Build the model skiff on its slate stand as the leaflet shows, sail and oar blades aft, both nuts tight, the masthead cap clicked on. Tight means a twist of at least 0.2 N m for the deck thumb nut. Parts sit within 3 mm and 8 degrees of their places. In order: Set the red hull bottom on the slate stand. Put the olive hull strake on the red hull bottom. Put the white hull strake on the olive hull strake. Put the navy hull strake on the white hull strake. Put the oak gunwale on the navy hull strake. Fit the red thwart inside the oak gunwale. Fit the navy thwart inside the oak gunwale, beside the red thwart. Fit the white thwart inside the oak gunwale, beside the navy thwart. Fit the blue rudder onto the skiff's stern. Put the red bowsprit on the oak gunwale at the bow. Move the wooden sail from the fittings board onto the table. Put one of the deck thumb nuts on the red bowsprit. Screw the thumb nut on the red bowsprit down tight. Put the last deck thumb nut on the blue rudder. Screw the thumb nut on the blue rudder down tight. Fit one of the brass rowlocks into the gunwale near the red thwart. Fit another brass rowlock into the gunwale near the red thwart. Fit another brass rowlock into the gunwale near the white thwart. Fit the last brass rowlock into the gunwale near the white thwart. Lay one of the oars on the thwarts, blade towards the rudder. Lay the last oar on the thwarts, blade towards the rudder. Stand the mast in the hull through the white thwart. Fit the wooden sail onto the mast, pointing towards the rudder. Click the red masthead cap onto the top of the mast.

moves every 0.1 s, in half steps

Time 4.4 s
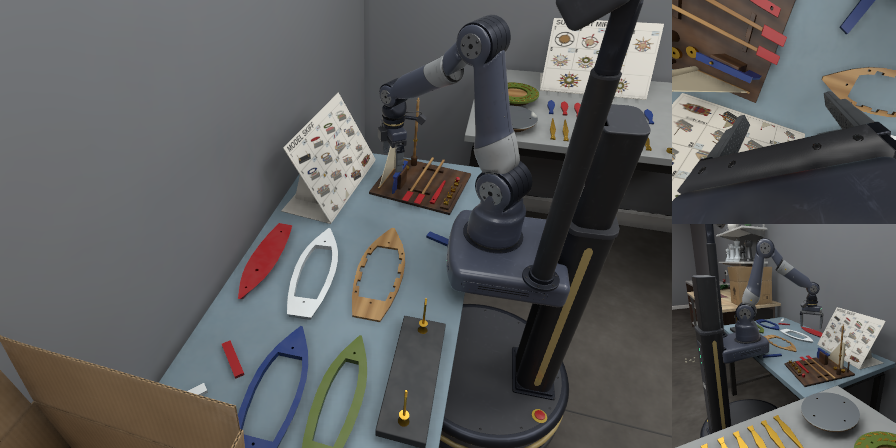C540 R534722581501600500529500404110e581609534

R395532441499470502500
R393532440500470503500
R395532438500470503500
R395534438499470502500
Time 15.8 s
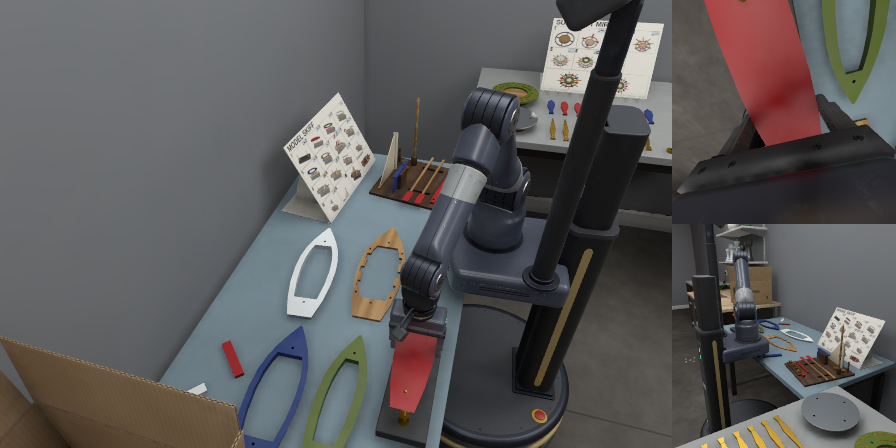C540 R536737414501600500404501529087e571622467

R502506501
hold
hold
hold
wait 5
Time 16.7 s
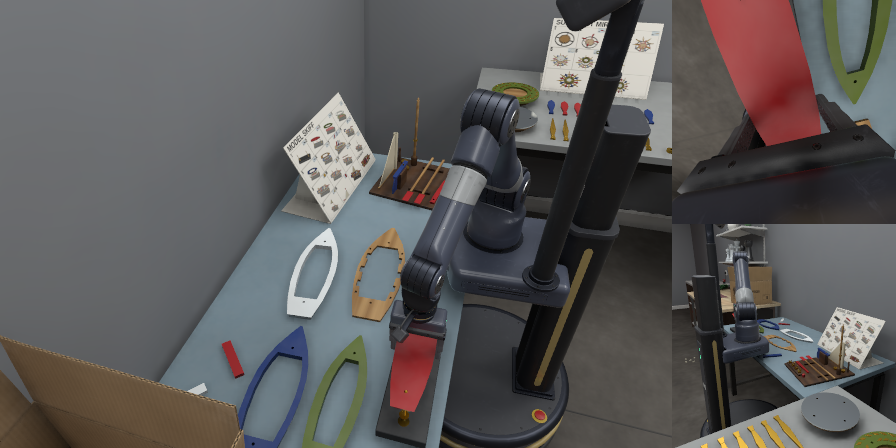C540 R536738414501600500404501529087e571622467

R499494502504500498500
R500488503510500498500
R502490501
R502496501
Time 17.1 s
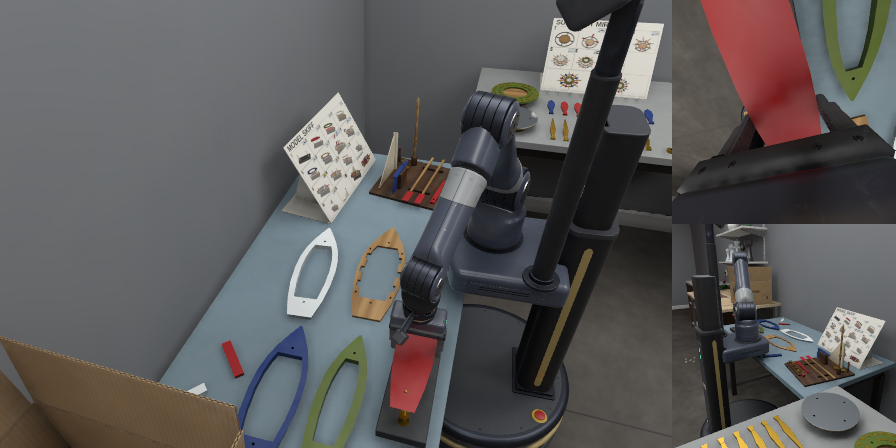C540 R536737414502600504404500529087e571623466

R502500501
R502502501
R502504501
R500506503
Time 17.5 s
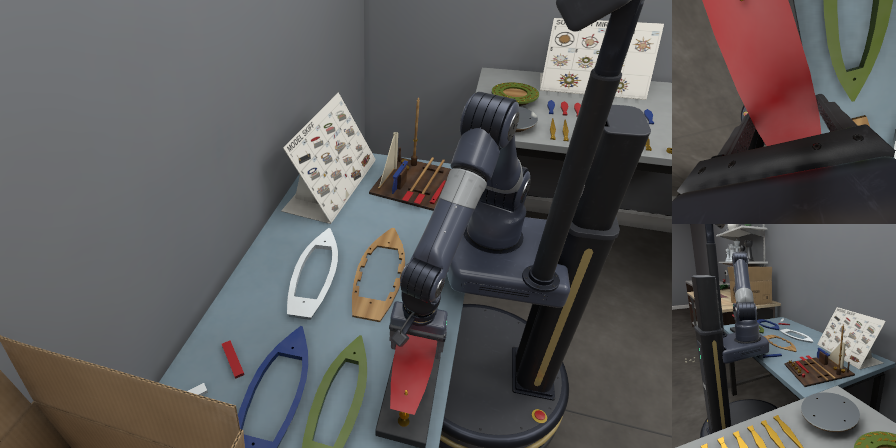C540 R536738414502600505404500529087e571623465

hold
hold
hold
R500512500
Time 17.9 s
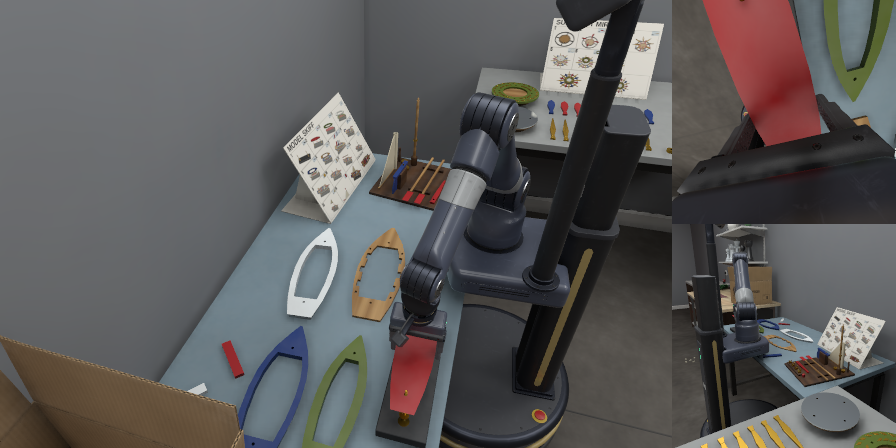C540 R536738414502600504404500529087e571624465

R500530500
R502540501498498499500
R502544501
R499554502497500500500
